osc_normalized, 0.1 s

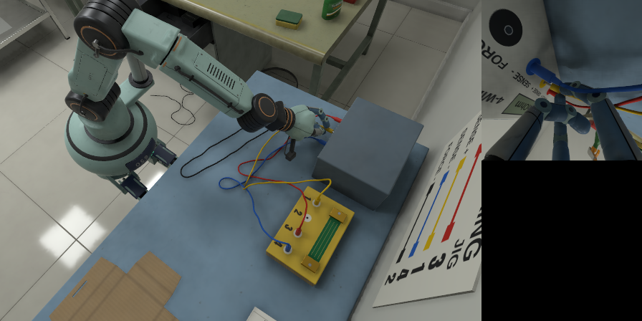R 596 301 42, 49 63 -61, -86 45 -22, 15, tips 0 28 102, 9 0 144, -9 2 145. Base. Camera 723 -209 744, -33 37 -87, 81 58 -6

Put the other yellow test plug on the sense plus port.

[0.004, -0.003, 0.003, 0.000, 0.000, 0.000, 0.99, 0.000, 0.000, 0.000, 0.000, 0.000, 0.000, 0.000, 0.000, 0.000, 0.000, 0.000, 0.000]
